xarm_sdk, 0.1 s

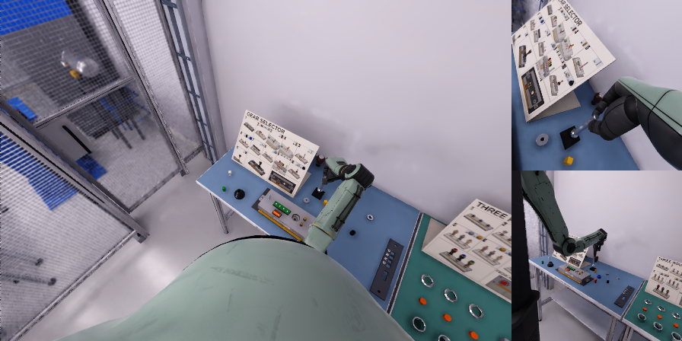R 664 -255 1015, 8 2 -100, 99 11 9, 0, tips 19 42 148, 22 70 150, 8 53 80, -13 49 72. Base. Camera 103 7 1813, 58 6 -82, 11 -99 0
arm.set_servo_cartesian([664.2, -255.5, 1014.7, 175.1, -0.4, 96.1])
arm.set_gripper_position(0)
arm.move_thumb(19.3, 42.2, 148.4)
arm.move_index(21.5, 69.5, 149.8)
arm.move_middle(8.0, 52.8, 79.9)
arm.move_ring(-13.4, 49.1, 71.9)
base.move(0.0, 0.0, 0.0)

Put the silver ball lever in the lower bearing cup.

arm.set_servo_cartesian([637.6, -235.6, 1039.6, 175.1, -0.4, 98.2])
arm.move_thumb(21.3, 55.3, 144.3)
arm.move_index(23.4, 57.1, 145.5)
arm.move_middle(8.0, 53.3, 77.0)
arm.move_ring(-13.4, 50.0, 68.9)
base.move(0.1, 0.0, 0.0)
